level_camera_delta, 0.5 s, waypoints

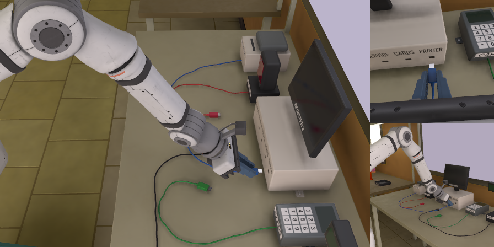R 164 761 562, 71 71 1, 2 0 -100, 15. Camera 814, 0 73 69, 100 0 0

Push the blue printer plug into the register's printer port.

R509500499500500500486
